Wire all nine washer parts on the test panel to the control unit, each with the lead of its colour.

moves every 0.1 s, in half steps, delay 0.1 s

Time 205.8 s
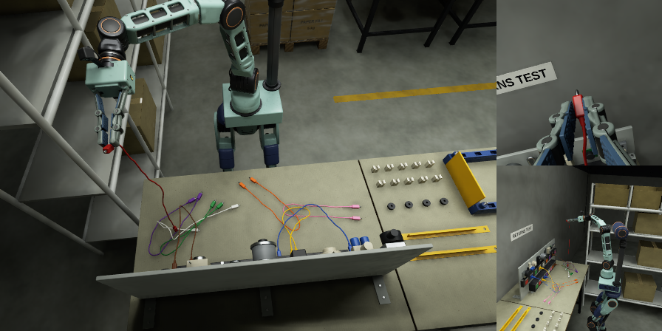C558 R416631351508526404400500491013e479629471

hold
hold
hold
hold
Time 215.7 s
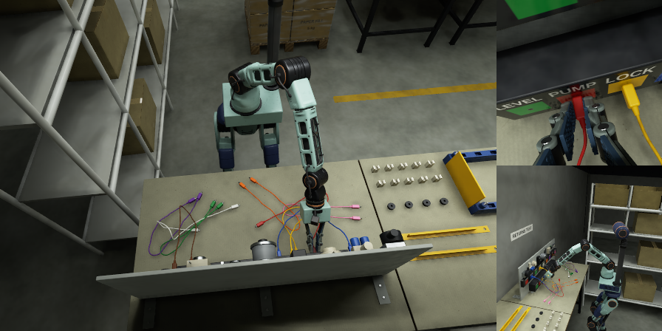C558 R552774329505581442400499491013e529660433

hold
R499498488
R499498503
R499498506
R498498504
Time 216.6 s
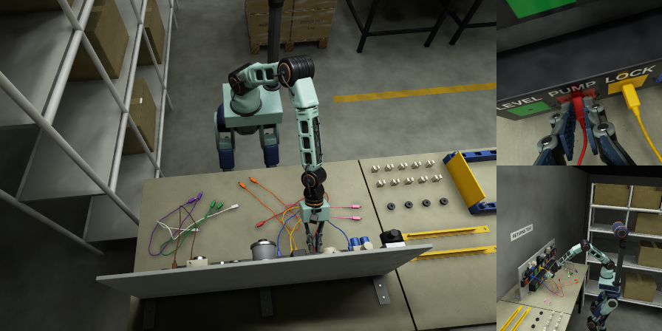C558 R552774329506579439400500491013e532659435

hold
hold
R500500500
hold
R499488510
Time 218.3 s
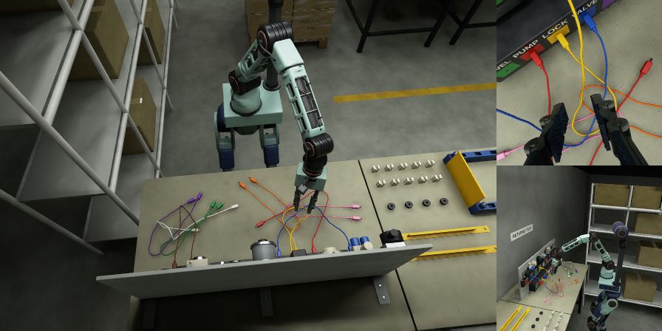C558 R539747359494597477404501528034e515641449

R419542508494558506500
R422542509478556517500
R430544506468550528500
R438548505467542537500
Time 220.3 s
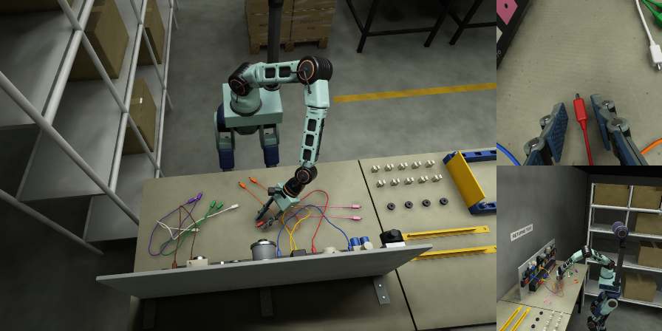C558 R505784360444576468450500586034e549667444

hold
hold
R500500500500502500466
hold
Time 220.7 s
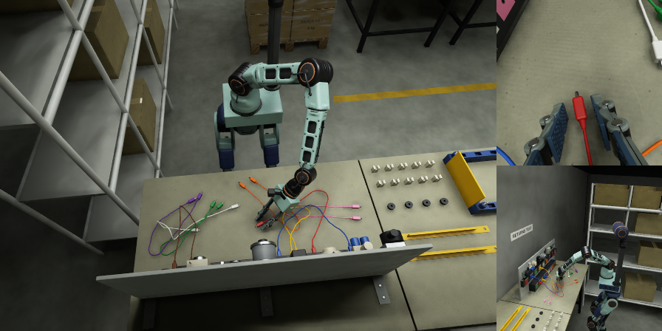C558 R504786359444577468450500587034e550669443

hold
hold
hold
hold
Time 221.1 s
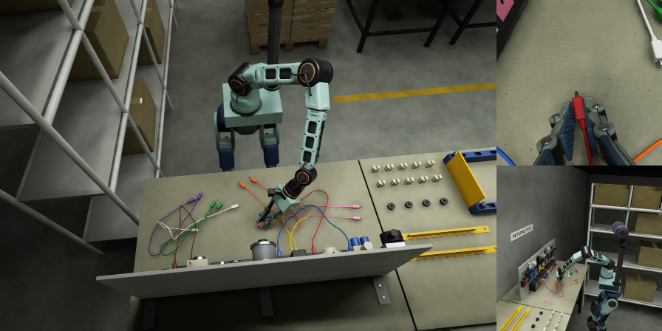C558 R505786359444576468451500587013e550669443

hold
hold
R500474500500498500500e486476507
R500444500500496500500
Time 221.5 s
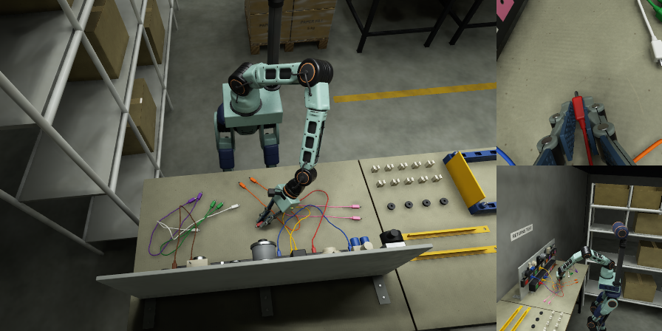C558 R505785359444576468450500587013e550669443

R500414500500482500500
R502396499500466500500
R509392499500456500500
R516398499500454500500
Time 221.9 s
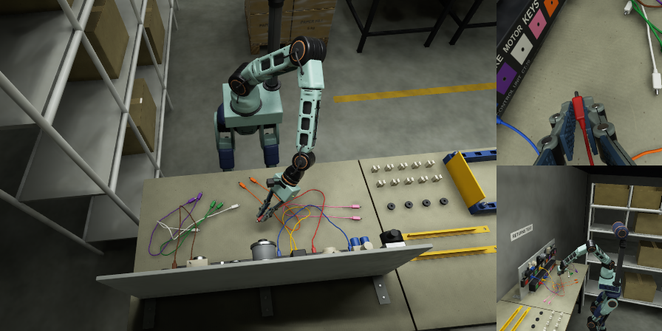C558 R505765359452577458435500576013e542655451

R528412498501458502500
R538428496501460502500
R553442493500462500500
R564452496500462500500
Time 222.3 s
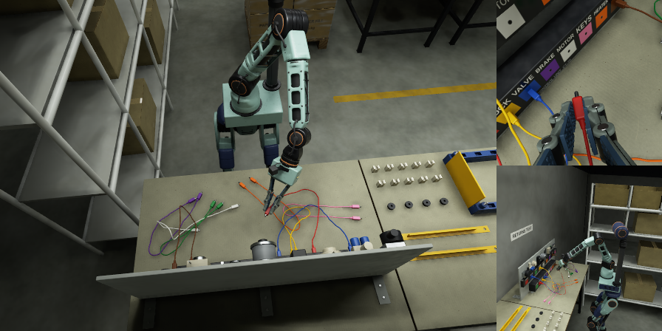C558 R512747359468577445414500551013e528639464

R573466495500464500500
R582478493500464500500
R597490493500462500500
R608500493500462500500
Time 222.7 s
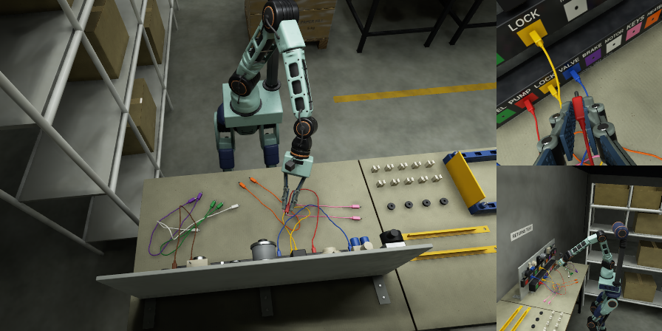C558 R529740357484577438403499525013e520635469

R618504493499464498500
R620508492501470497500
R619506495502478499500
R618508493500484500500
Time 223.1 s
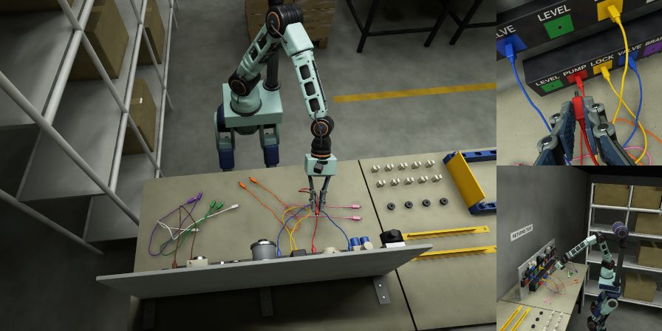C558 R555741356500577437400500500013e523637466

R620506492499488498500
R619506491499492498500
R615506486500494500500
R610508477
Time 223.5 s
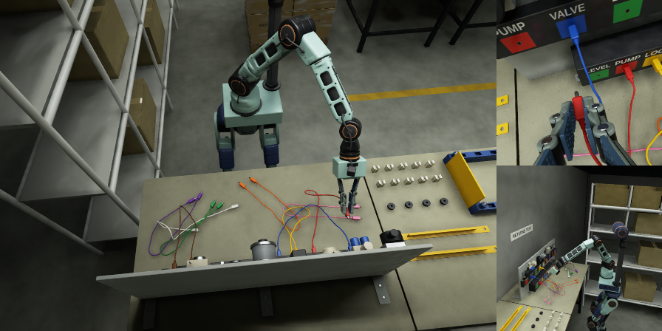C558 R581743354504577437400499493013e534643461

R592506468
R567504460
R538500453499498498500
R517500453
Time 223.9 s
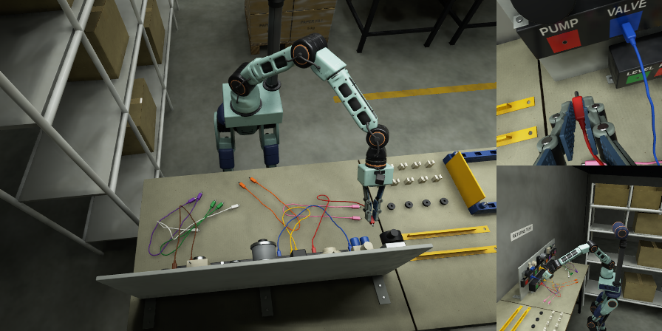C558 R600744346504578437400499492013e544655453

R503500469
R501500490
R500498500499500498500
hold
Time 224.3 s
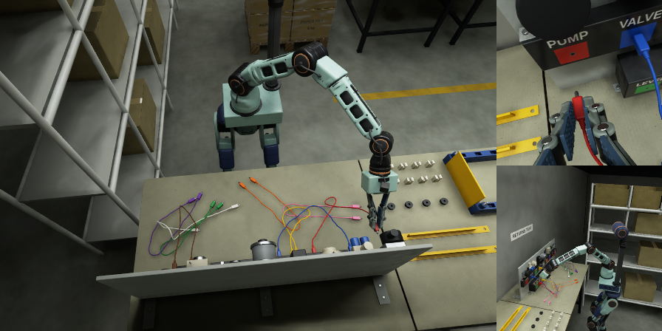C558 R601744341505577437400500491013e545659448

R498498497
R498494479
R496492462
R495496453
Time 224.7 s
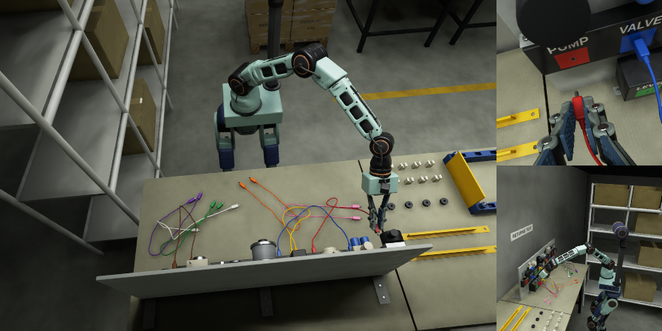C558 R601743338505577437400500491013e544660447

R497498456
R501500461
R502504467
R502506474
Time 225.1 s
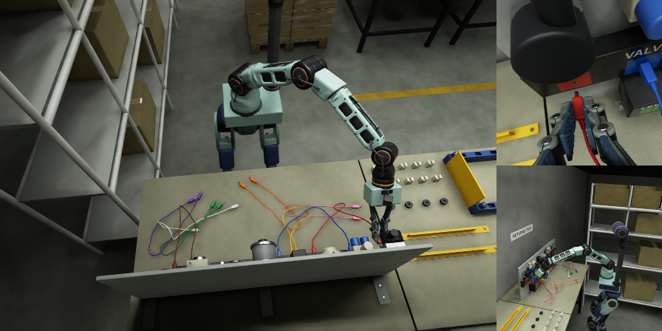C558 R600743329505578437400500491013e544665440

R503504479
R502502477
R502500474
R502500467
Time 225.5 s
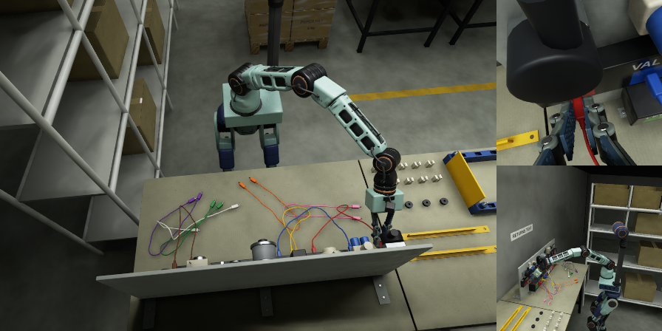C558 R601744324505578438400500491013e544670436

R502500460
R503500465
hold
hold
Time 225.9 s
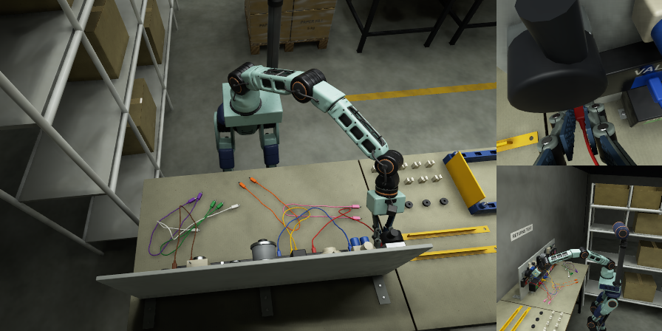C558 R601744323505579439400499491013e544674433

R501500487
R499500503
R497500507
hold
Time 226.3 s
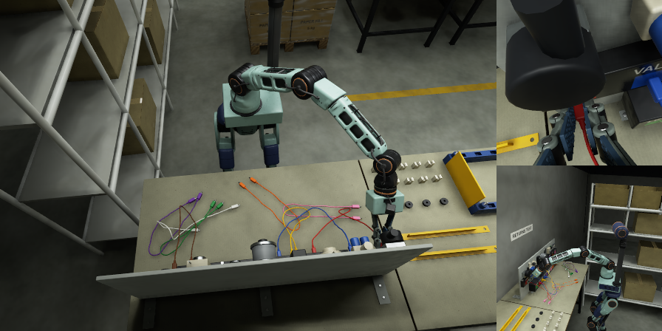C558 R601744323506577437400500491013e544671435

hold
R498498504501500502521
hold
hold
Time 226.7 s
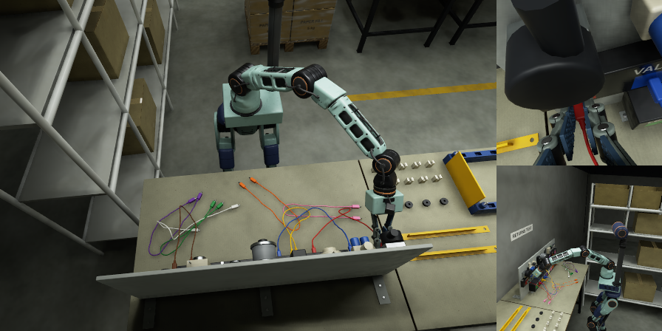C558 R601744323506577437400500491015e544670435

hold
hold
hold
R501498504
R498488523
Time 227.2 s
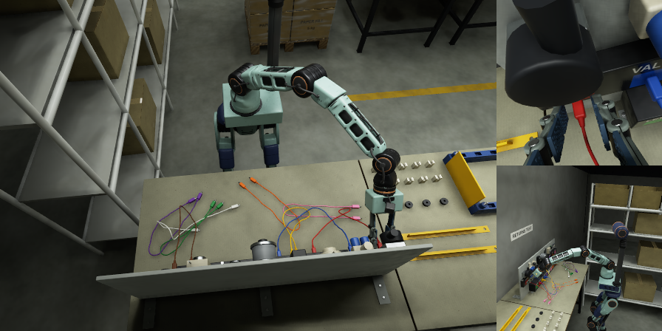C558 R600744324505577437400500491034e544670436

R497474545
R487466564504500499500
R474468570510498501500
R452476568516496502500
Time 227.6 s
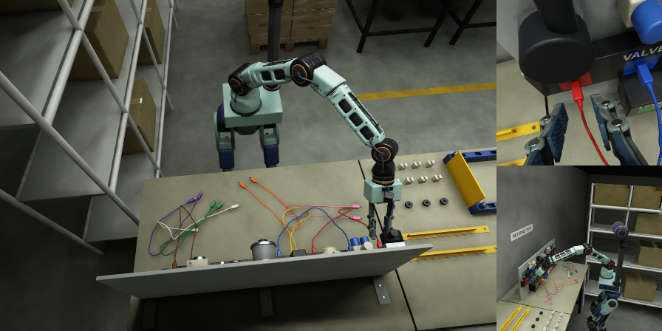C558 R599739333506578438400500490034e542661443

R433484566521492503500
R412496556527488504500
R398506546531486506500
R387514537532482508500
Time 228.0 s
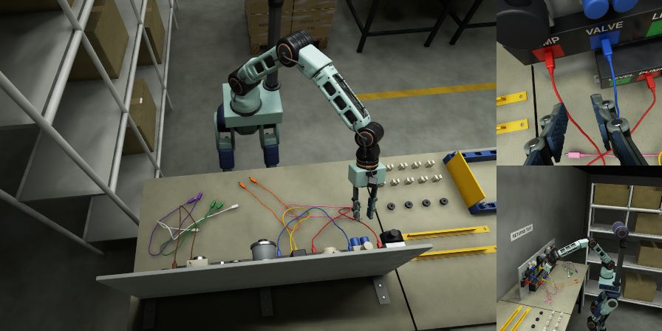C558 R586735347508586450401500485034e529647448

R382518533533476509500
R380522529530472509500
R380524525527468508500
R380522525523462509500
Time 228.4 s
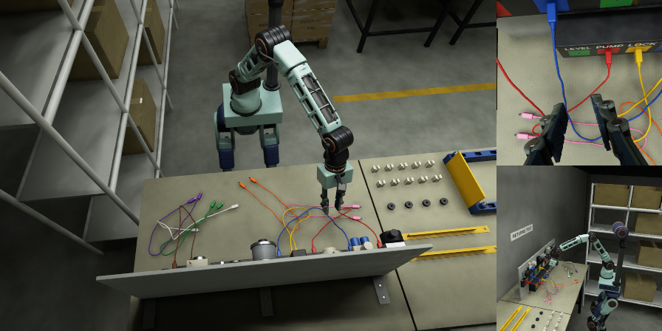C558 R561739355509595471405499468034e512641446

R380522525517458508500
R380522525508454504500
R381520524501450502500
R386520523496448498500
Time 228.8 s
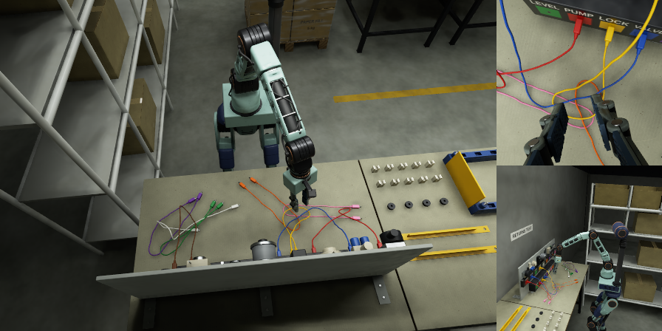C558 R534744360511598485420500440034e498639445

R398518520493448493500
R402516519492450488500
R408516518493452486500
R411516518492450484500
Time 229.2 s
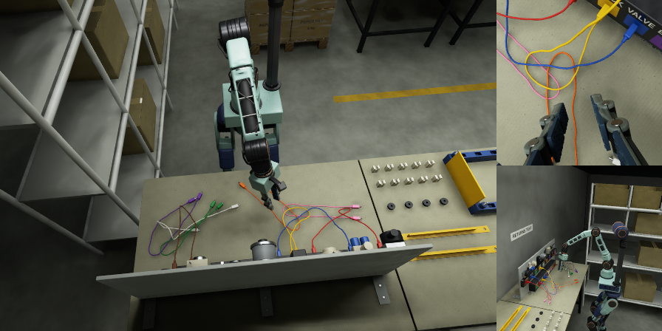C558 R511748365522597487448500414034e484636449

R411518518492450481500e413520493
R404520518495446474500e399536481
R396526521497442471500
R399536522499444469500
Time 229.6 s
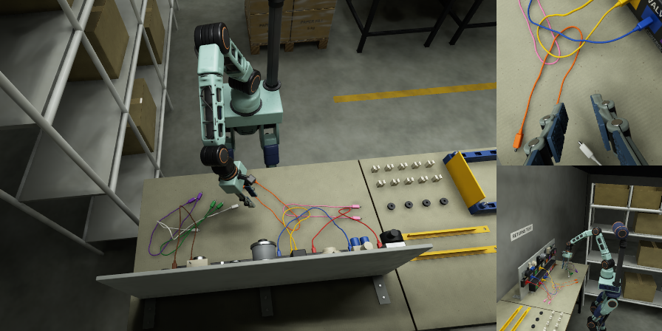C558 R491752369540591494485500401034e465641448

R406546522501446473500
R427558517502454477500
R453564512505464482500
R476564507504476488500
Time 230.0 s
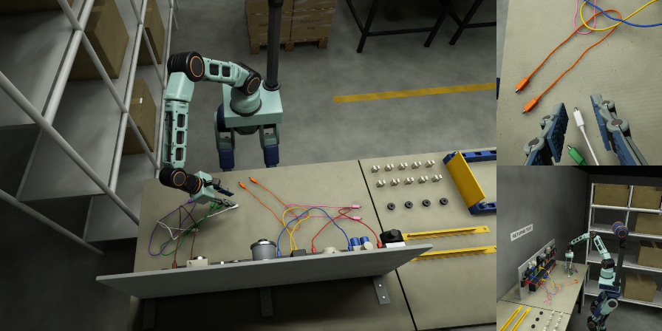C558 R471761374558580514524500403034e444659438

R494558502501486494500
R501534502
hold
hold
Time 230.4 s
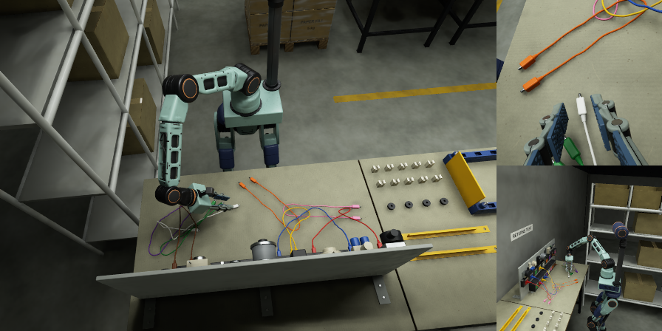C558 R468773375560576523536500407034e439671431

hold
R509516503500502500500
R517534508500506500500
R517542511500508500500
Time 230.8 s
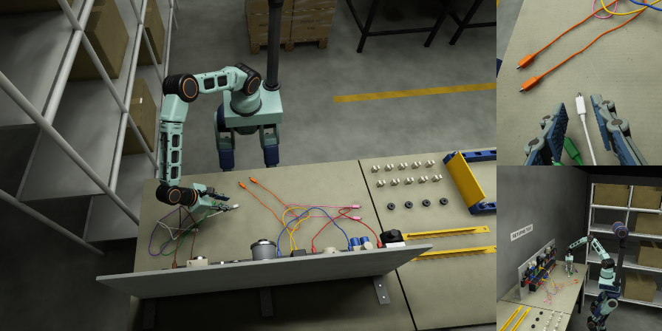C558 R469774375560577523535500407034e439671431

R512540507500508500500
R507536503
R504532502
R501518502
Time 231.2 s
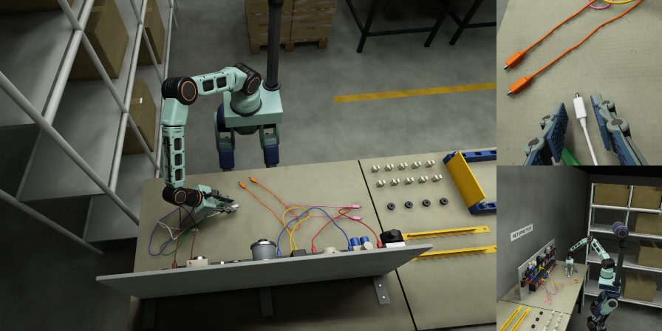C558 R472783377561576520531500405034e437674430

R500504500
hold
R500500500500500500466
R500500500
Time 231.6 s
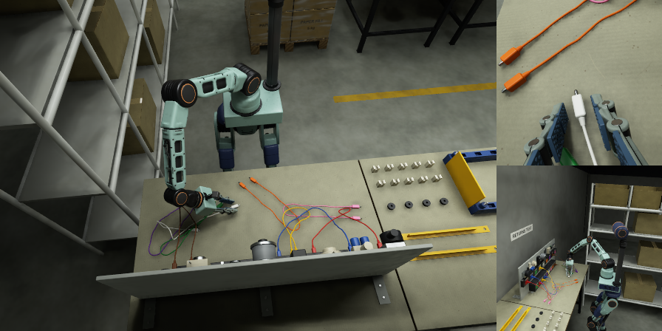C558 R472785377561576520531500405034e437675430

hold
hold
hold
hold
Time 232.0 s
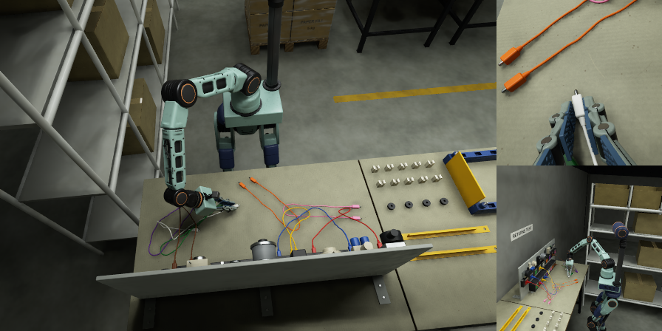C558 R472785377561576520531500405013e437675430

hold
hold
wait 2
R522486507
R545472513
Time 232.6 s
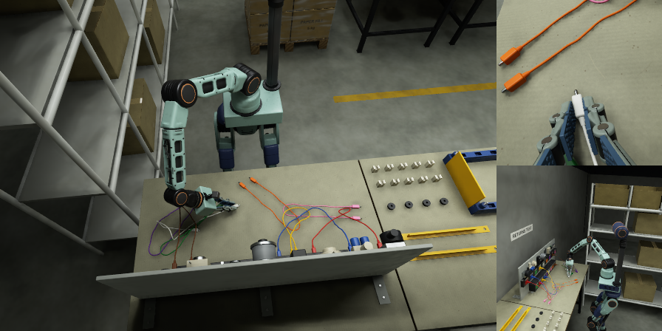C558 R472785377561576520531500405013e437675430

R567462521
R580456526
R584456526501500502500
R588460523501502502500
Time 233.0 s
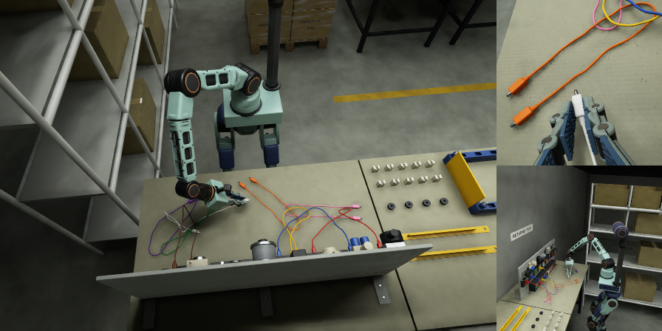C558 R485778381561577519531500405013e442665433

R592464523500504500500
R592468523498506501500
R594472522499506503500
R595474521499508503500
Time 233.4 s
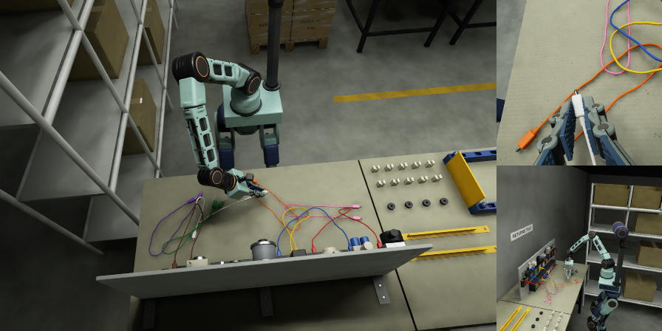C558 R505770386560578517528500404013e451655437

R596474518499510503500
R594476519499512503500
R597476519499512503500
R596476518498514504500
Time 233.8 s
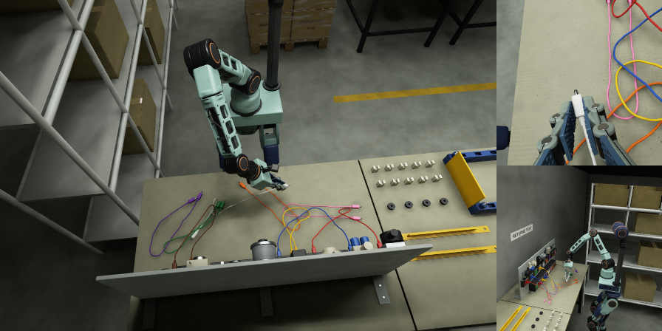C558 R527764391559580513521500402013e461647440

R596474518499518506500
R597476519501518504500
R597476519499520503500
R596476518499522503500
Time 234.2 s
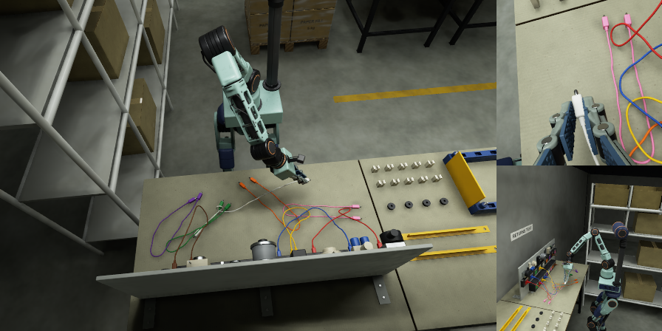C558 R548759395557582505508500400013e473641444

R594476519501524504500
R596476518501524504500
R594476519499524503500
R594476519499526503500
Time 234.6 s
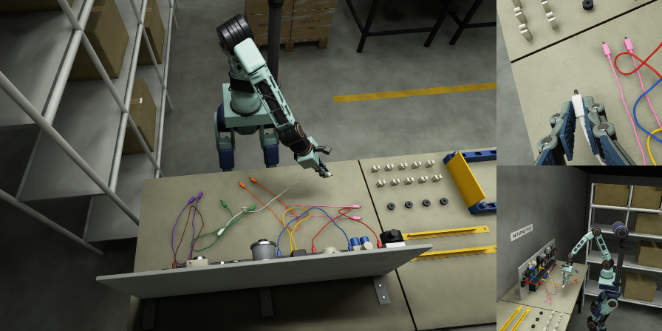C558 R569754399554584495491500400013e487636450

R596476518499526503500
R597476519502524503500
R597474519502524503500
R593476520501522502500
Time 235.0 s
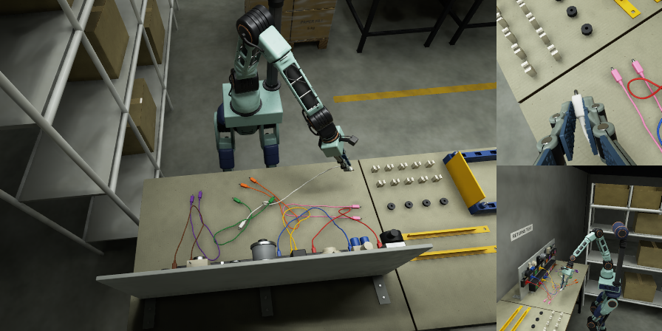C558 R590748402549586486472500404013e503634457

R580480519500518500500
R560486515500514500500
R534492508500508500500
hold
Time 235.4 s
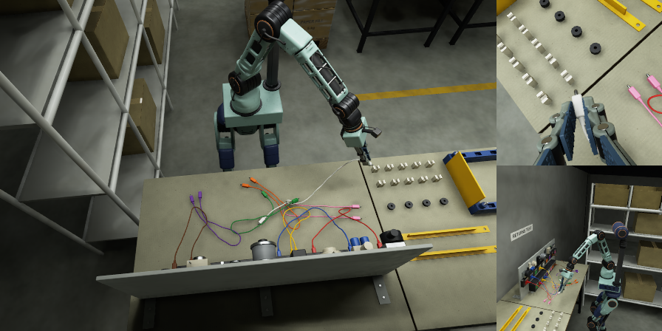C558 R607744406546587479459500409013e516635462

hold
hold
hold
hold
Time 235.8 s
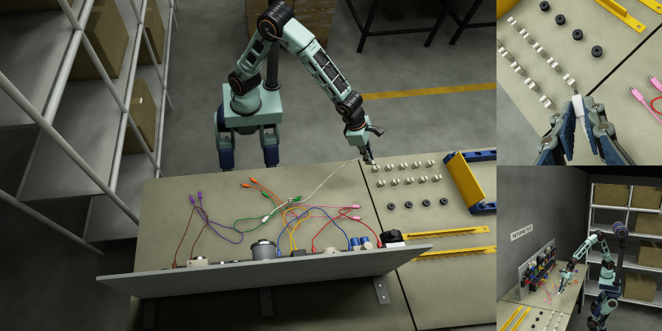C558 R609744406546586479458500409013e517635463

hold
Re492502488
Re486502478
Re483504475
Re482506473
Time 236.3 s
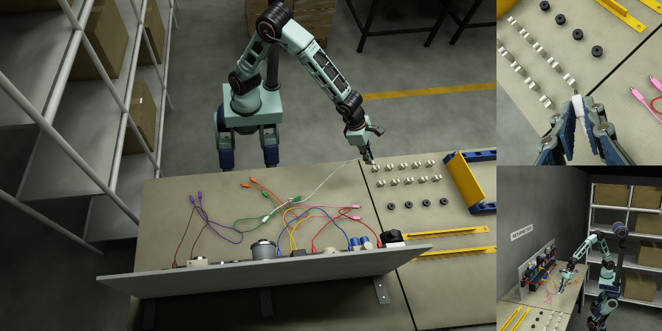C558 R609744406546586479458500409013e515635461

Re481506474
Re482506473
Re481508472
Re480510470
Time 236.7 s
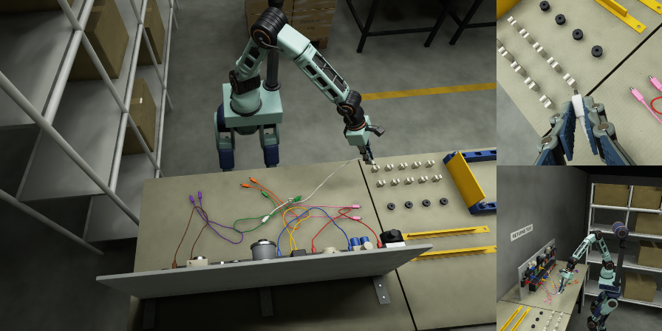C558 R609744406546586479458500409013e511636455

R499500498e480510470
Re481512467
Re480514466
Re478516464
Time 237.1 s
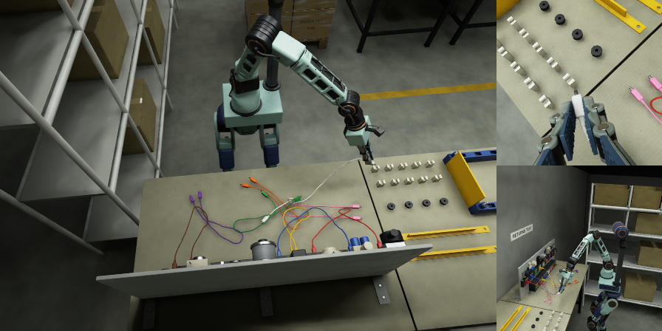C558 R609744406546586479458500409013e507638449

Re476520461
Re477522458
Re476526456
Re476532453
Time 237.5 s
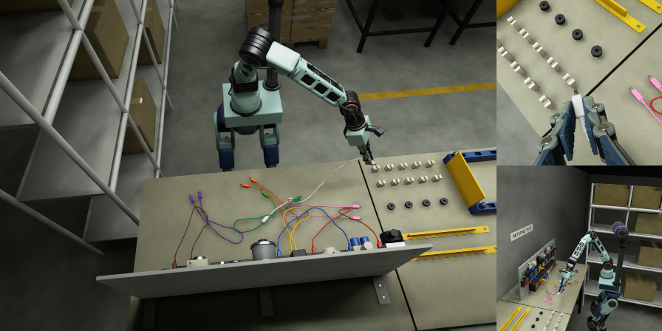C558 R609744406546586479458500409013e501643440

Re476538449
Re475542447
Re476548446
R498502501e478556445
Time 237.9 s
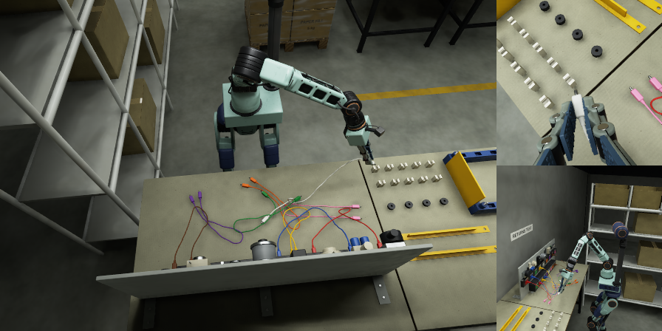C558 R609744406546586479458500409013e496650429

R491498497500502500500e476550453
R470488491500508500500e466516484
R447478485498516497500e451482516
R423470479497522495500
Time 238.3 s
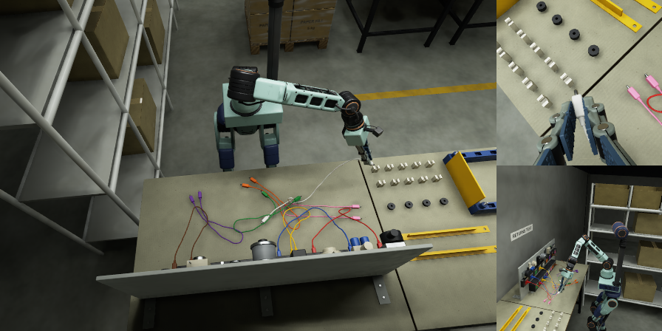C558 R606743405545586478456500410013e490659421

R410464473497526495500
R409460472497530495500
R410454473496534493500e436456569
R416446474494534494500e441462570
